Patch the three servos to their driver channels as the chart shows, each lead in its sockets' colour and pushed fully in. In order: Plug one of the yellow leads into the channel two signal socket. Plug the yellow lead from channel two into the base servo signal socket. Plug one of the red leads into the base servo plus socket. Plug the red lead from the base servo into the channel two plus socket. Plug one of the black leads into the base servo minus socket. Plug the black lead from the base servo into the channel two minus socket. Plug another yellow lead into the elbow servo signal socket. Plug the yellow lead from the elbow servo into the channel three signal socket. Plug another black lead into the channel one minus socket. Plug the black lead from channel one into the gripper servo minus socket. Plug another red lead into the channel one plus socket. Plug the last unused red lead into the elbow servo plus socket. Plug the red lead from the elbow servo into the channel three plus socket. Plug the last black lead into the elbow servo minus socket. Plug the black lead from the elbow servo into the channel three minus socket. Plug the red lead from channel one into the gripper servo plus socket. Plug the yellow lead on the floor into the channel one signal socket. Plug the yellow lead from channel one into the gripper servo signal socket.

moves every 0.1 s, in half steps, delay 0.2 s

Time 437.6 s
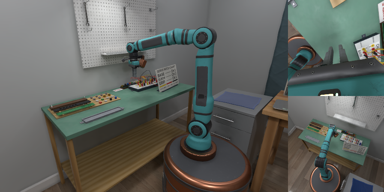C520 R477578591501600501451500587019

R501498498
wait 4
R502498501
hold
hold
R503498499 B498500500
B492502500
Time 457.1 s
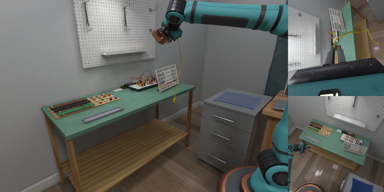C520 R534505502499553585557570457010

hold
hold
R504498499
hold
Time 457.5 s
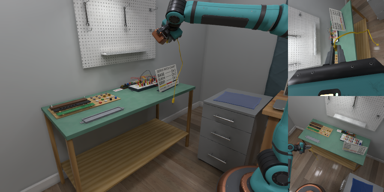C520 R534505502499553585557570457010

hold
R503498498
hold
hold
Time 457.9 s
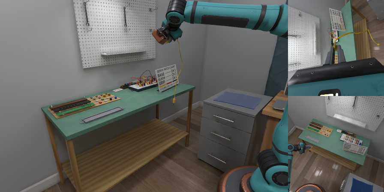C520 R534505502499553585557570457010

hold
hold
hold
hold
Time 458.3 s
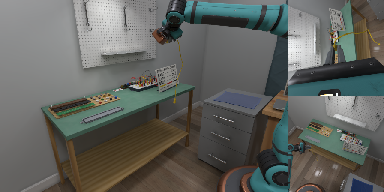C520 R534505502499553585557570457010

hold
hold
hold
hold
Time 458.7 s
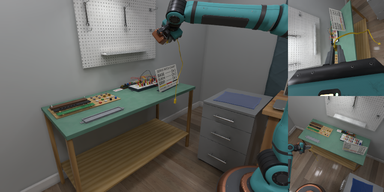C520 R534505502499553585557570457010

hold
hold
hold
B503500500
B510500500
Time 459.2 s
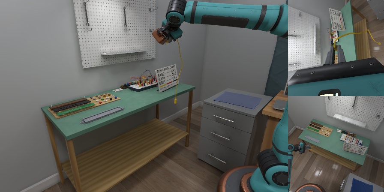C520 R534505502499553585557570457010

B519499500
B528499500
B537498500
B544498500
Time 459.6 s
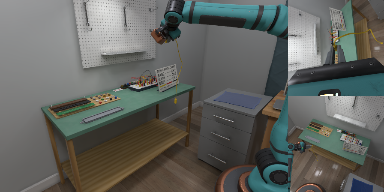C520 R531505506499553585557570457010

B551498500
B557498500
B563498501
B567497501
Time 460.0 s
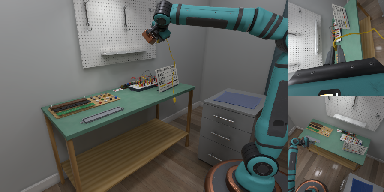C520 R518505521499553585557570457010

B569497500
R504496499 B571497500
B571497500
B570497500
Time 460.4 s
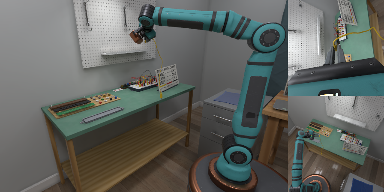C520 R499505543499553585557570457010

B568498500
B565498500
B561498500
B555498500
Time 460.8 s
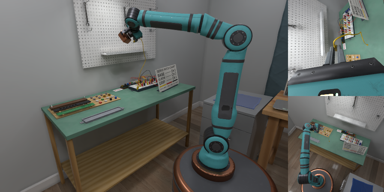C520 R479505565499553585557570457010

B548498500
B541498501
B533498501
B524499500
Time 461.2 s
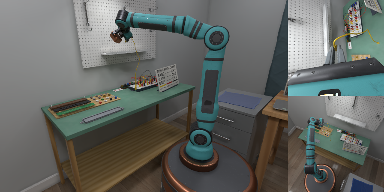C520 R464505582499553585557570457010

B515499500
hold
hold
hold
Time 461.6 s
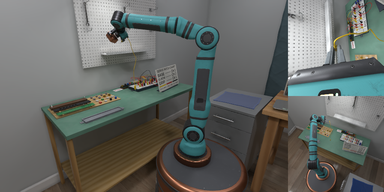C520 R458505588499553585557570457010

hold
hold
hold
hold
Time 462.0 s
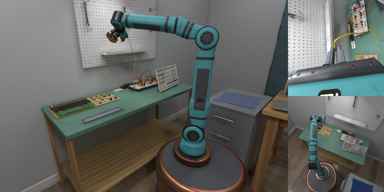C520 R458505588499553585557570457010

hold
hold
hold
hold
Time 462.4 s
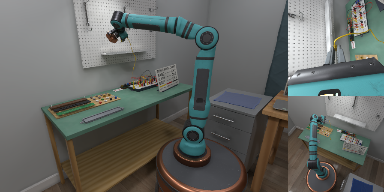C520 R458505588499553585557570457010

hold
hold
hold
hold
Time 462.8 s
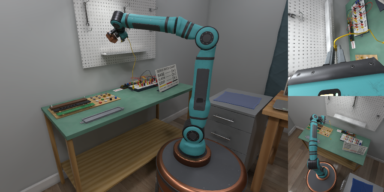C520 R458505588499553585557570457010

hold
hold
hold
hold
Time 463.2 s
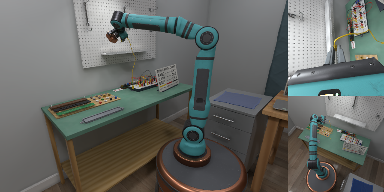C520 R458505588499553585557570457010

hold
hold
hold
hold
